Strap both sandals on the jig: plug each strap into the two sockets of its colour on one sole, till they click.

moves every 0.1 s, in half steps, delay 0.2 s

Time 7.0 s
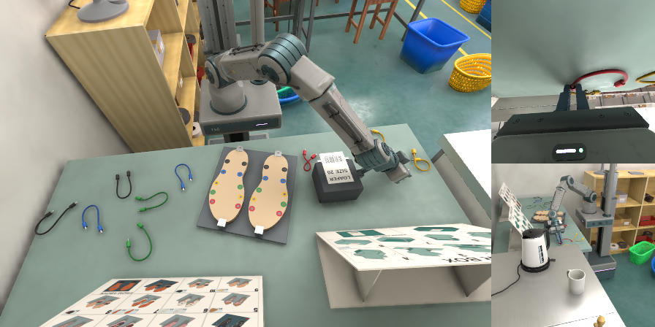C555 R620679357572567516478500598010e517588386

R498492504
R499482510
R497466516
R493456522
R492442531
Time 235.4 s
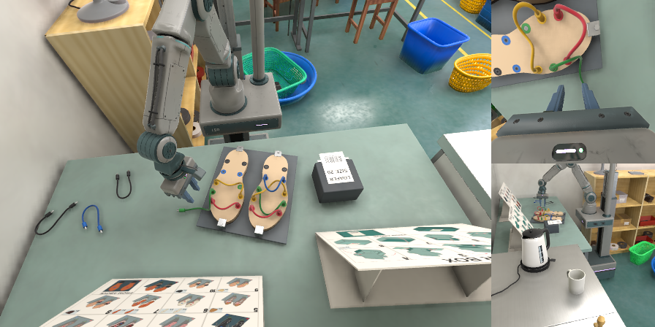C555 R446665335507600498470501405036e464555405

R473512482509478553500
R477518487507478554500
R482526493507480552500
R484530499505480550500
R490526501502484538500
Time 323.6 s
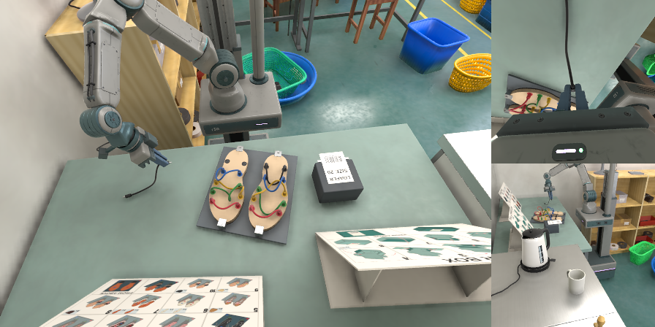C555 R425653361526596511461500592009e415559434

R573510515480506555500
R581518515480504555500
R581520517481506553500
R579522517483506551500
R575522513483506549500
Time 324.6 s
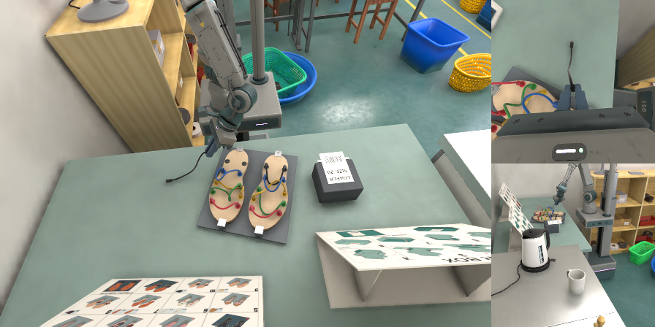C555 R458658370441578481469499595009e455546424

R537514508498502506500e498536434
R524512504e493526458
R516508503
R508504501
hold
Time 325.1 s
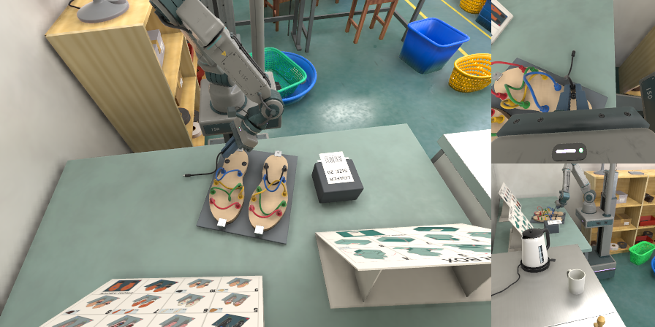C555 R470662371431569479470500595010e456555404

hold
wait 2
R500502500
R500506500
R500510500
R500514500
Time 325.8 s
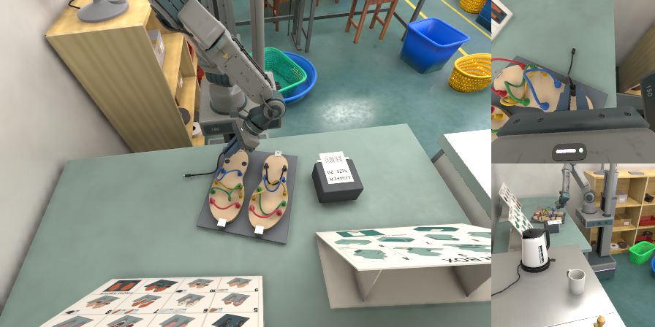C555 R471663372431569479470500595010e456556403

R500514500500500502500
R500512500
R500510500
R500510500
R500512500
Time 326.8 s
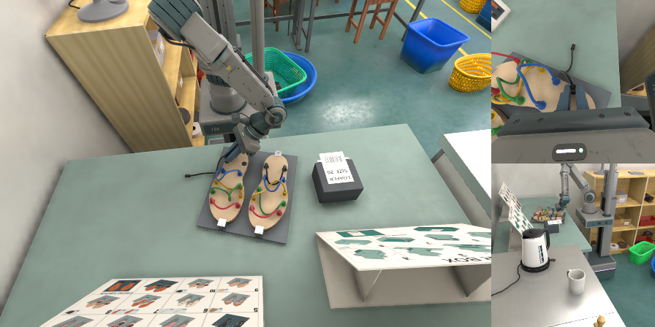C555 R471668371430568478470500595010e457560396

R498518502
R498522502
R498526502
R498532502
R500500498500500500500
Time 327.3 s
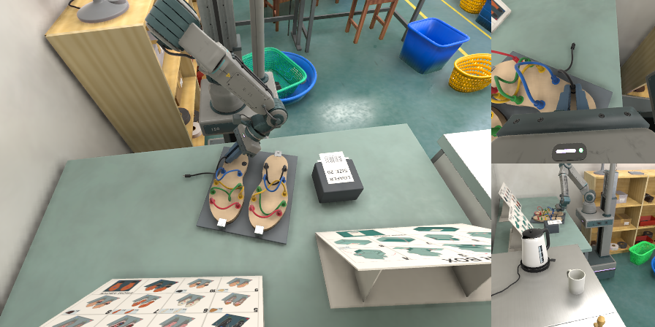C555 R471669371429567478470500595010e455564392

R500500498
hold
hold
hold
hold
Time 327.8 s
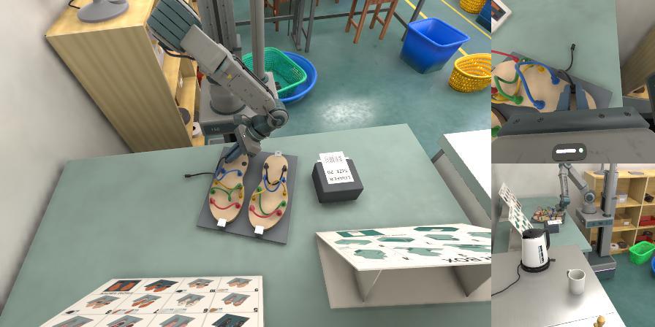C555 R471669371428566477470500595010e456564392

R500500498500500500512
hold
hold
hold
hold
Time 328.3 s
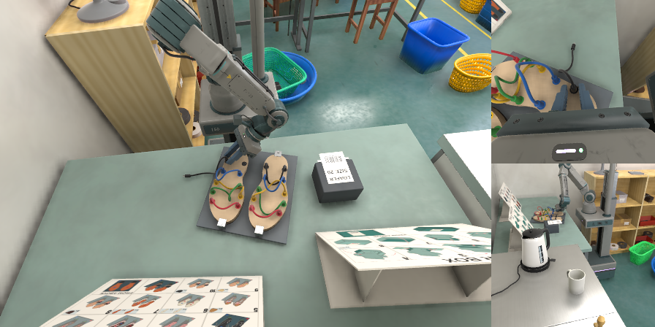C555 R471669371428566478470500595022e456564392

R504496502
R510488501
R516472499500496498500
R522456495502490494503
R519438487503478488500
R511426481507466482504e470426624
R501430482509462481500e486422651
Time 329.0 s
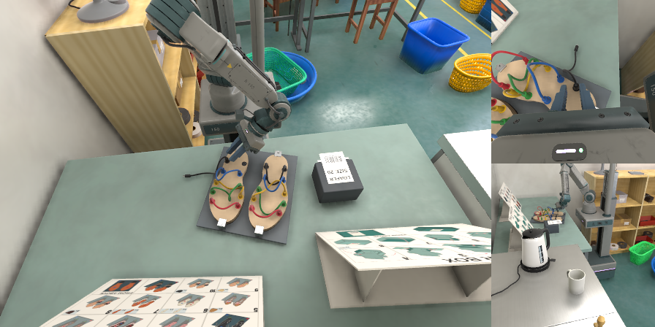C555 R475663370431568475466500594025e456561396

R495446488509468485500e505436642
R495460490507472490500e497464608
R493464492507474490500e458488567
R488462495509474489500e408514536
R482448497511468487503e357540525
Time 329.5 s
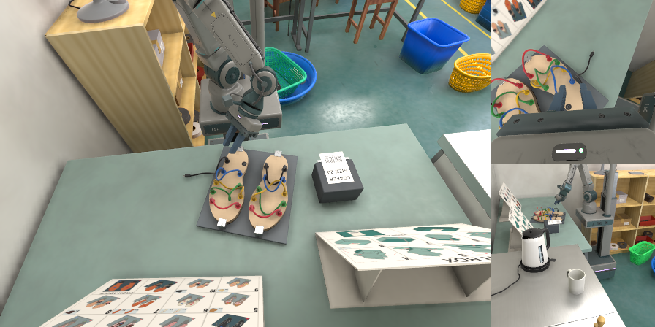C555 R475649367450578464441500581028e453545427

R478434501513462485505e329564527
R472422508517456483500e330580531
R473420510521450483500e350590530
R473416512525448484500e379590518
R475416512527448488504e410580502
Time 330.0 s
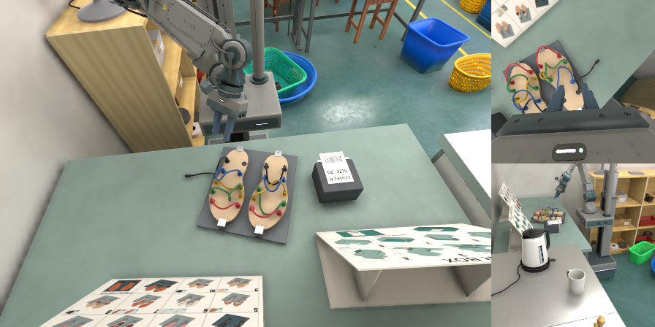C555 R471634367473588462419500558033e419556436

R478420507527446490500e439566482
R478426501530446492500e462550468
R466440496530446496500e473544458
R453458489530446498500e483534461
R443484484530446502500e495512482
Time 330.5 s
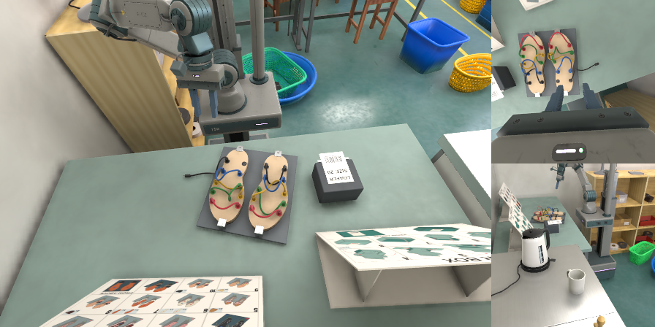C555 R465614369497597477401501516037e398574436

R437506480530448504500e510488501
R447532483529448508500e522472505
R461554486527446510500e524476492
R475572492525446512500e525478480
R482580493525446514500e520492465
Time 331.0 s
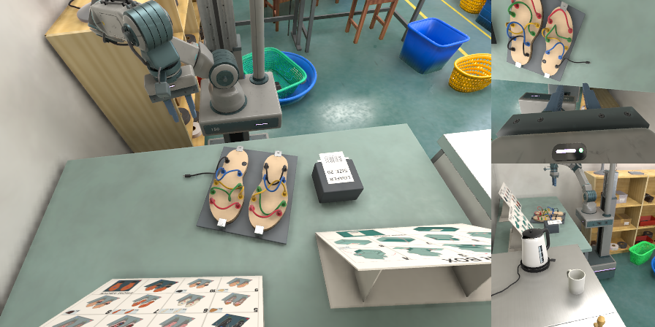C555 R451614365499600502404500470037e398576432

R484582495525446516500e523490460
R486584495523446519500e523496454
R486584495519448521500
R486584495518448523500e523502450
R484584495518448523500e527500452
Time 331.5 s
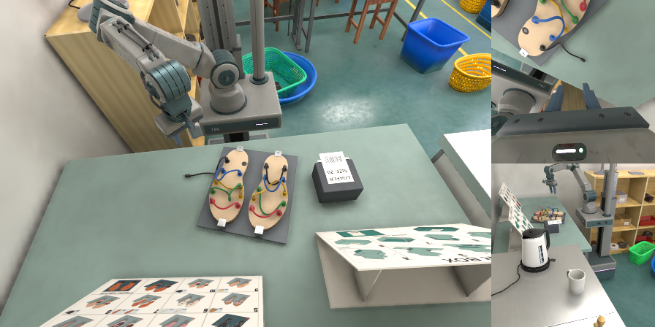C555 R446634364481596520428500430037e403573424

R486582495514446525500e523506450
R486584495512446527500e515522447
R484584495510448527500e512528445
R484580497506450528500e513528449
R482574497504452526500
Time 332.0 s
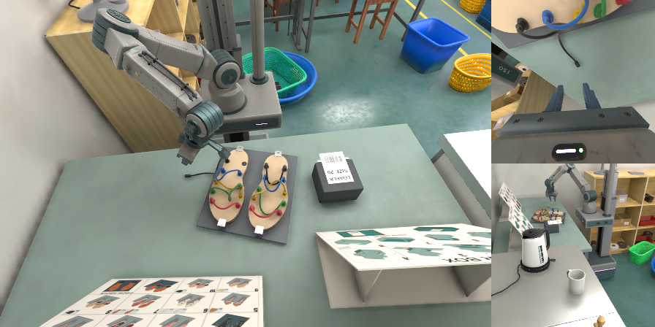C555 R442655363452586517467500406037e408576411

R484560497501460522500
R488542497501472516500
R492522501499484508500
R496510502
hold
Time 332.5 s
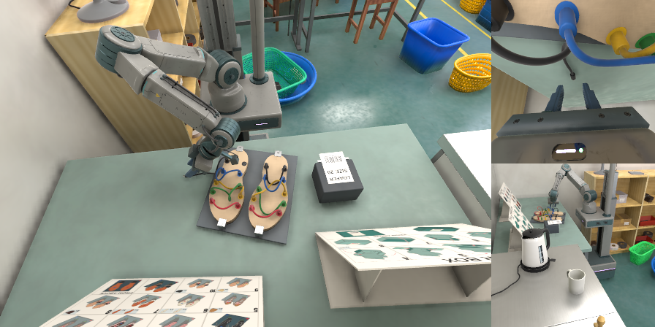C555 R438670362434575500500500400037e411581400

hold
hold
R500500500500500500489
R498504498500500502500
R496508498
R494510498500500502500
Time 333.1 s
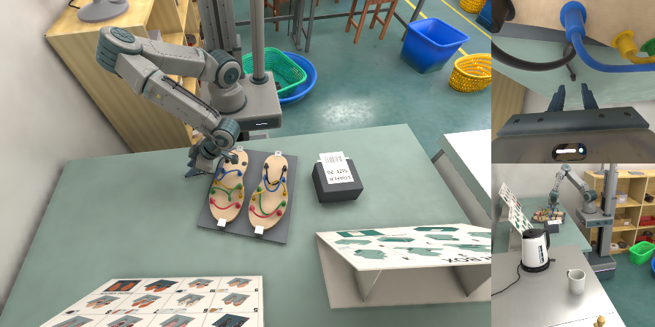C555 R438671362433575498502500400026e411582400

R494510500500498502500
R496510500500498504500
R496512500
R494512500
R494510500500498502500
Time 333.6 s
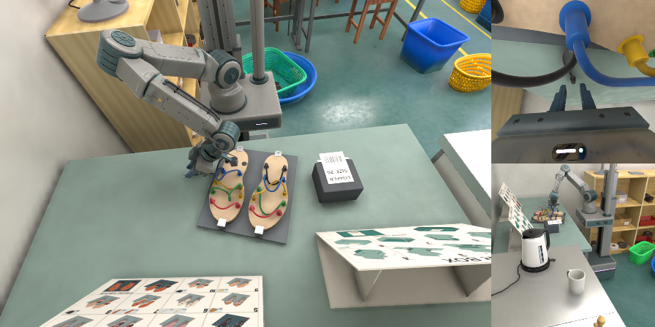C555 R437673362431573498503500400026e411583398

R496510500
R496510498
R496510500500500502500
R496510500
R498510500
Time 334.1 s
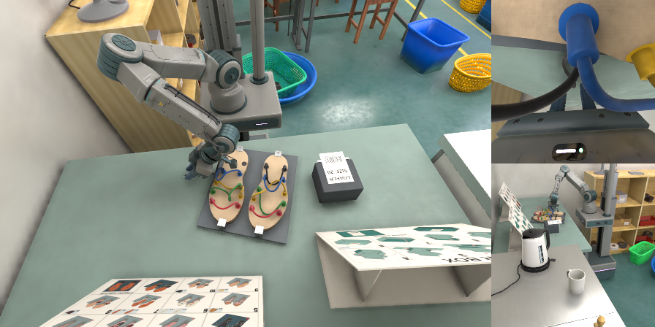C555 R435676362431572498504500400026e411585397

R498508498
R498508500
R498510500
R498510500
R500500500
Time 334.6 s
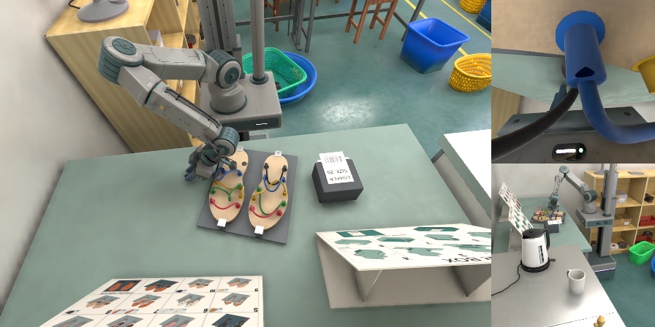C555 R435678362430571497504500400026e411586396

hold
hold
hold
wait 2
R500500500500500500474
hold
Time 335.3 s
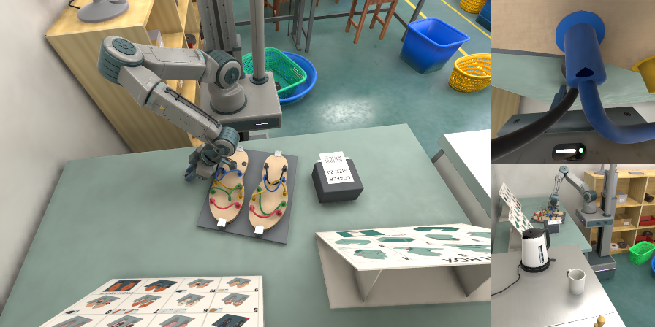C555 R435678362430571497504500400026e411586396

hold
hold
hold
hold
R504492502
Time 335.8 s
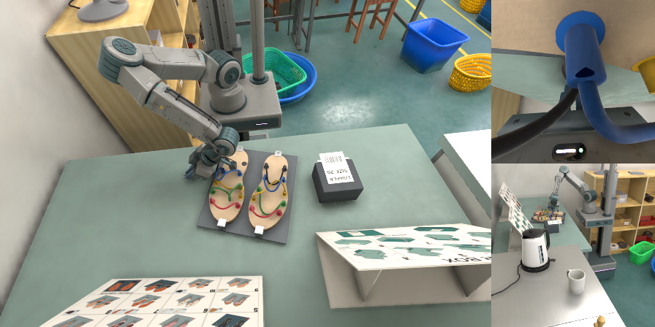C555 R435678362430571498504500400008e411586396

R510480503500502498500
R517460509500510494500
R521446513499520488500
R523436515499532478500
R521432517496542472500
R519430519494550468500
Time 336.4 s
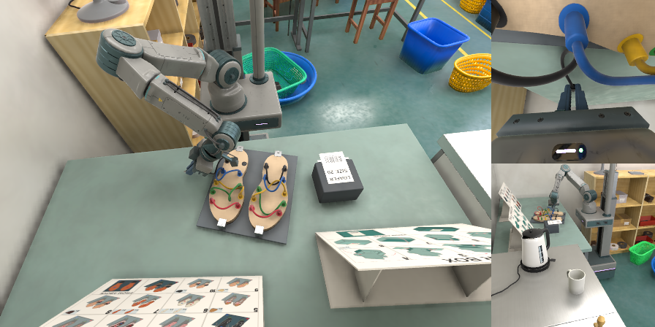C555 R438671363433574502497500400008e412582399

R519430521492552468500e476476564
R519430521490552471500e476478566
R519430521488552471500e478478570
R519430521484552471500e483476577
R519430521480552473500e485478581
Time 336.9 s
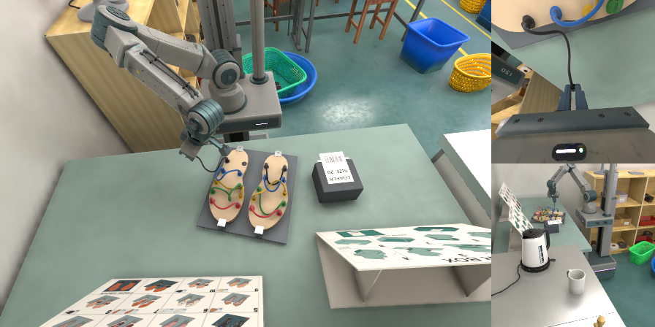C555 R443654368459589519457499410008e407574415

R519430521478552475500e489478585
R521430521478552477500e494480587
R525434520477552479500e500480586
R531444518473552482500e503482582
R543460515471552486500e511478573
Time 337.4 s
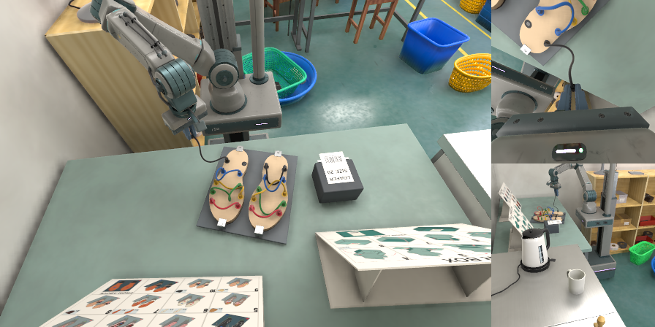C555 R448637373488598514422500438008e403568435

R555476510471552488500e520474563
R566492504471552490500e533468552
R572500497469552492500e547462543
R569512487468552496500e564454532
R565524476468552498500e581446519
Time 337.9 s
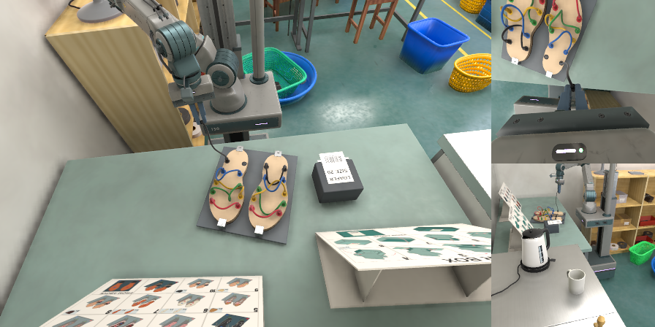C555 R460628376502600491402500479008e408562453

R556542462468552500500e608436503
R551556455468552504500e639430487
R549564457468554508500e669434473
R552566465469552512500
R548566475471552514500
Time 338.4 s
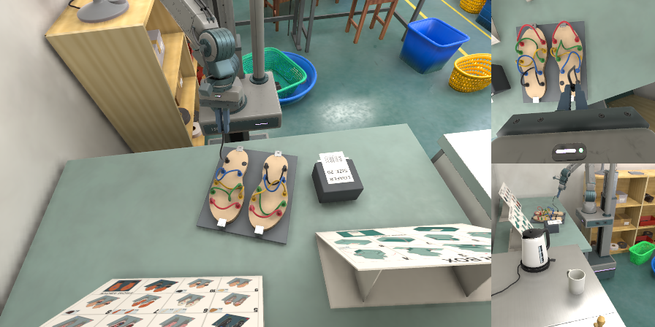C555 R475635370491593465403500524008e432547456

R543568485473552516500
R532568498473552518500
R523566511475548518500
R509560515481540515500e646534467
R499552516489530513500
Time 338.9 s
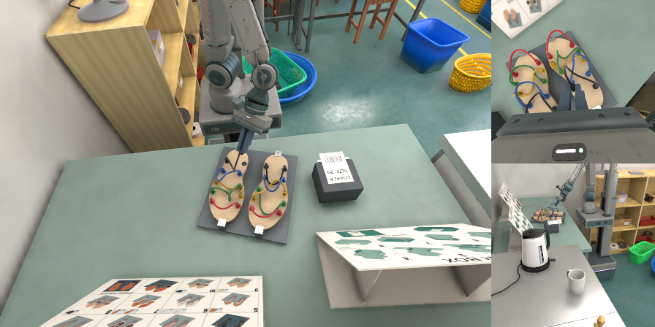C555 R486652364461579454423499564008e479541444

R495538514494518506500
R493524512498508502500
R494510506
hold
R500500500
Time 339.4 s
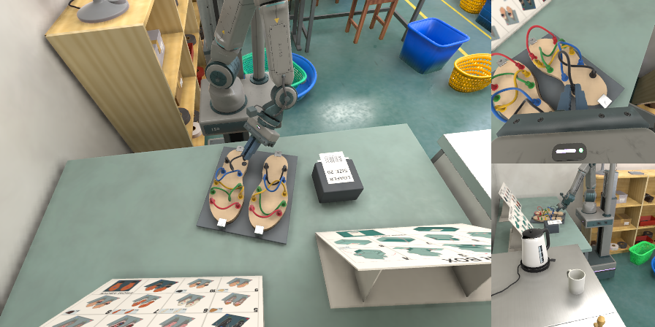C555 R486663368443570457440500580008e504548438

hold
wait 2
R498502500
R498508500
R498512500
R498512500
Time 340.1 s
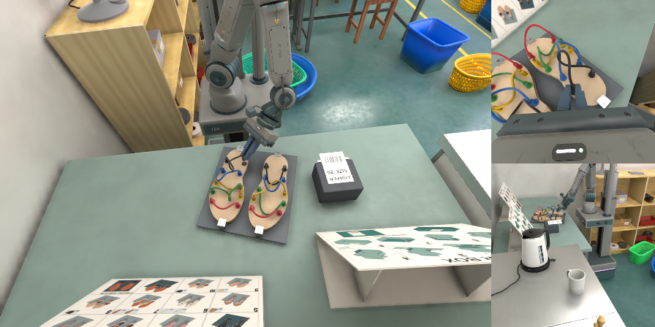C555 R486664368443570457440500580008e504548438

R498512500498500500500
R498510500
R502512500
R502512500
R500512498
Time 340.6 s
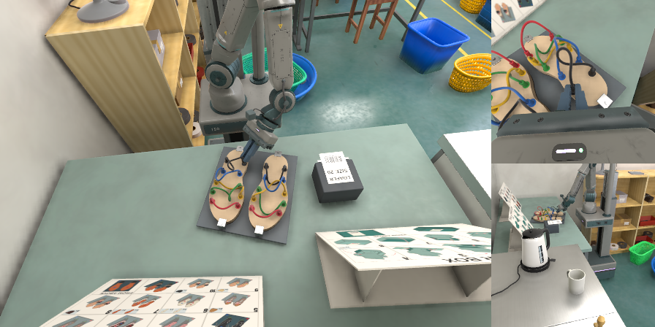C555 R486667368443570456440501580008e508550437

R500512500
R500514500
R500516500502500500500
R500516500
R500516500
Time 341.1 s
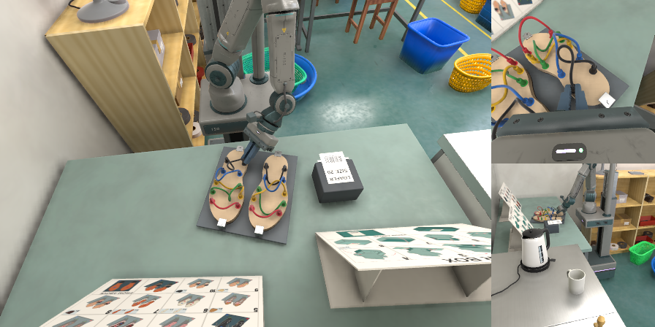C555 R486669368443569456440501580008e511551436

R498520500
R498526500
R498530500
R500502498500500500500
R500502498504500496500
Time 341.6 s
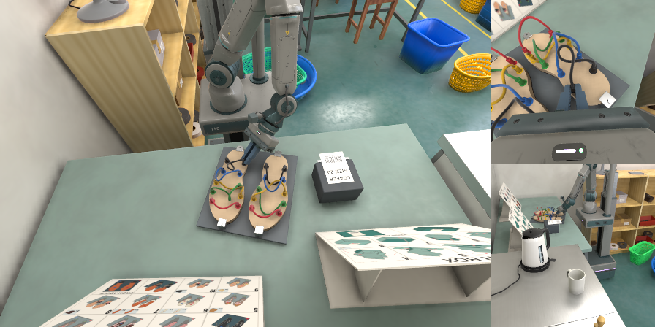C555 R486670368441567455440501580009e514553436

hold
hold
hold
hold
R500502500500500498512
R498502500502500496500
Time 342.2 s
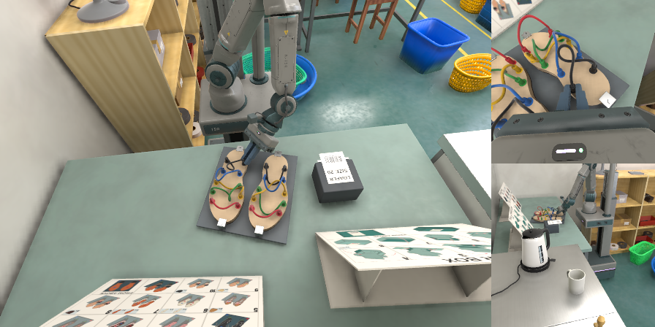C555 R486670368442568456440500580010e513553436

R498500500
R500496502
R506490506
R511476509502498500500
R515462513504498496506
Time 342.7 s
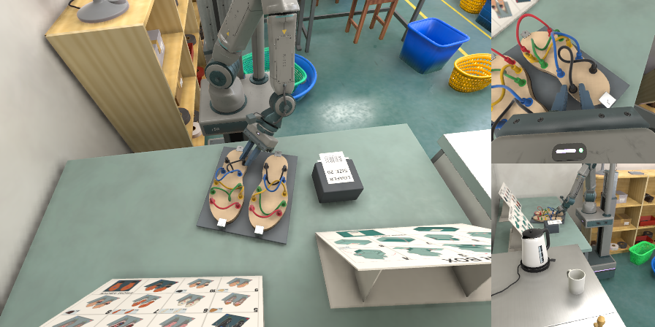C555 R486670368443570457440501580022e512552436

R519446515509500487500
R521432517515500479511
R523420517522500471500
R523414517528500464505
R523416517530500462500
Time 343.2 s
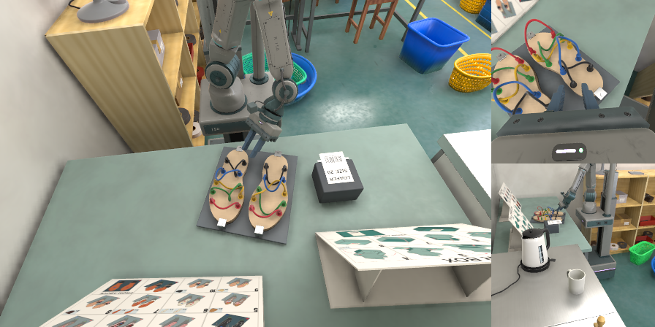C555 R490659371449576461440500580033e494544441

R521420517528500462500
R517434515524500470500
R513450509517500479500
R508472503509500487500
R504490502504500494503
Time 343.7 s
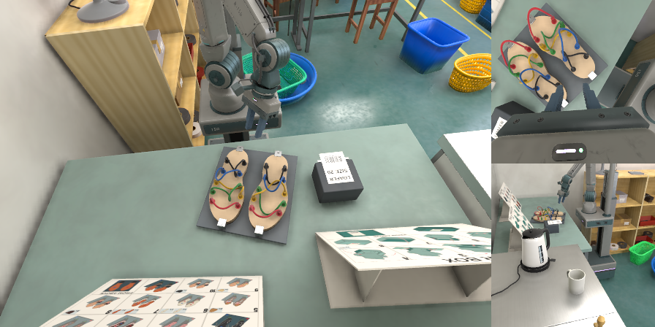C555 R495639376476595481440501580038e465540449

hold
R500502500
hold
hold
hold
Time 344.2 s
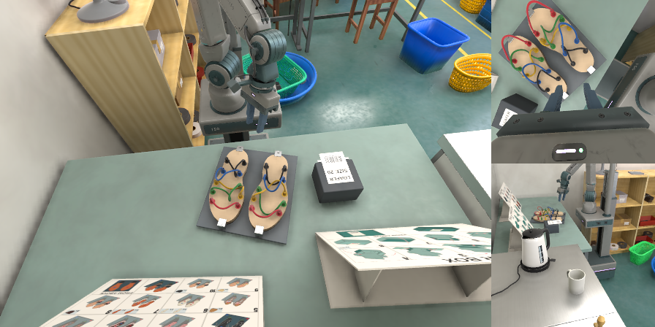C555 R497636376481597485440501580041e462540450

hold
hold
hold
hold
hold
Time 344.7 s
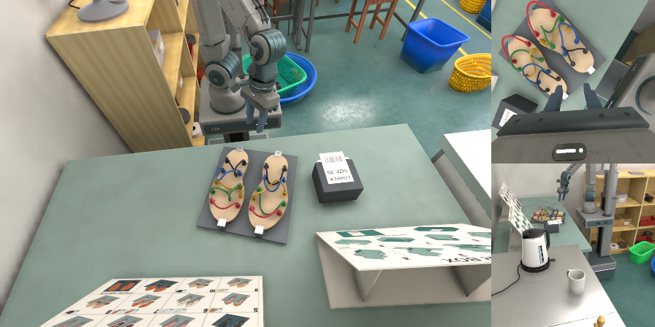C555 R496636376481597485440501580041e462540450

hold
hold
hold
hold
hold
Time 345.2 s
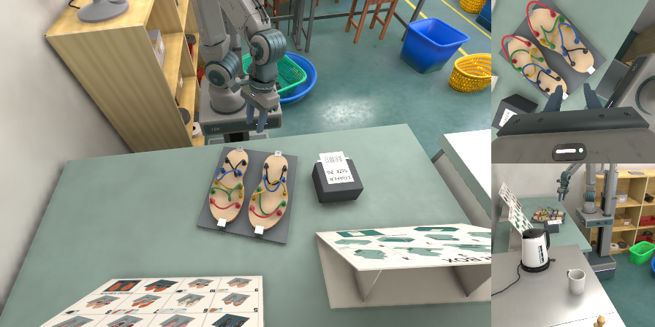C555 R496636376481597485440501580041e462540450

done
